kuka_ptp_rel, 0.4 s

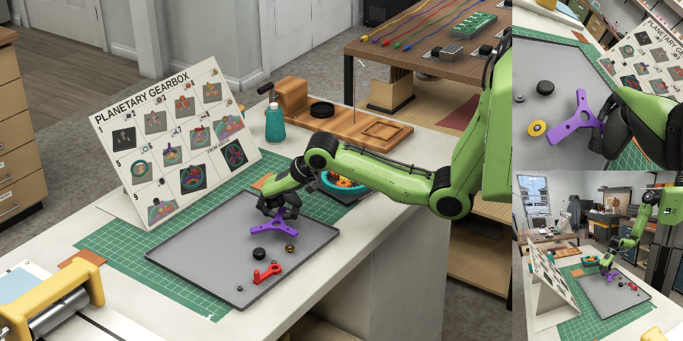R joints 15 7 96 -74 2, 563 -222 29, -1 -10 -99, 100 -5 0, 6, tips 18 32 106, 18 61 108, 7 45 63, -10 43 55. Torso joints 788. Base. Camera 153 1208 1060, 26 -82 -52, -96 -27 -6

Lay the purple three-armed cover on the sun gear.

PTP_REL {A1 -2.62, A2 6.16, A3 9.44, A4 -7.83, A5 11.07}
GRIP(0.0)
